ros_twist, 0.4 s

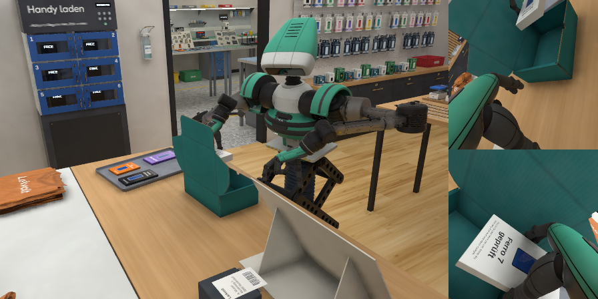R 471 -64 159, 3 1 -100, 100 1 3, 82, tips 15 -4 125, 24 93 125, 7 94 125, -10 43 56, -22 42 51. L 430 279 150, 18 -2 -98, -53 84 -11, 96, tips 15 12 123, 23 -106 124, 6 -106 125, -10 -40 66, -21 -39 60. Base. Camera 1337 1035 706, -61 -71 -35, -76 65 -2

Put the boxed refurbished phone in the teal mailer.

right_twist: {linear: {x: 0.040, y: 0.157, z: -0.114}, angular: {x: 0.00, y: -0.01, z: -0.16}}
right_gripper: {position: 0.067}
right_thumb: {thumb_x: 0.000, thumb_y: 0.000, thumb_z: 0.000}
right_index: {index_x: 0.000, index_y: 0.000, index_z: 0.000}
right_middle: {middle_x: 0.000, middle_y: 0.000, middle_z: 0.000}
right_ring: {ring_x: 0.000, ring_y: 0.000, ring_z: 0.000}
right_little: {little_x: 0.000, little_y: 0.000, little_z: 0.000}
left_twist: {linear: {x: 0.000, y: 0.000, z: 0.000}, angular: {x: 0.00, y: 0.00, z: 0.00}}
left_gripper: {position: 0.096}
left_thumb: {thumb_x: 0.000, thumb_y: 0.000, thumb_z: 0.000}
left_index: {index_x: 0.000, index_y: 0.000, index_z: 0.000}
left_middle: {middle_x: 0.000, middle_y: 0.000, middle_z: 0.000}
left_ring: {ring_x: 0.000, ring_y: 0.000, ring_z: 0.000}
left_little: {little_x: 0.000, little_y: 0.000, little_z: 0.000}
cmd_vel: {linear: {x: 0.000, y: 0.000}, angular: {z: 0.000}}
